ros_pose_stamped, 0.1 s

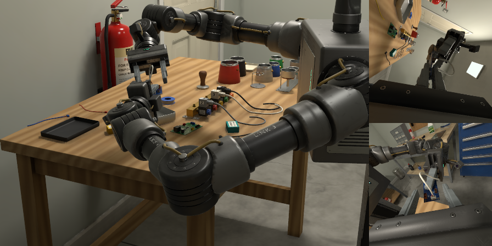R 532 -65 239, -22 88 -41, 97 16 -17, 58. L 520 -34 220, -18 -98 6, 17 3 99, 9. Base. Camera 318 1320 634, 9 -93 -35, -100 -9 -1
right_pose: {position: {x: 0.5316, y: -0.0653, z: 0.2393}, orientation: {x: -0.576, y: -0.612, z: -0.294, w: 0.455}}
right_gripper: {position: 0.0582}
left_pose: {position: {x: 0.5202, y: -0.0340, z: 0.2200}, orientation: {x: 0.684, y: -0.006, z: -0.122, w: 0.719}}
left_gripper: {position: 0.0087}
base: {forward: 0.0000, left: 0.0000, turn_left: 0.000}

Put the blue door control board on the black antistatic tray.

right_pose: {position: {x: 0.5302, y: -0.0623, z: 0.2395}, orientation: {x: -0.599, y: -0.648, z: -0.246, w: 0.402}}
left_pose: {position: {x: 0.5201, y: -0.0339, z: 0.2200}, orientation: {x: 0.684, y: -0.006, z: -0.122, w: 0.719}}
left_gripper: {position: 0.0005}
base: {forward: 0.0001, left: 0.0000, turn_left: 0.000}
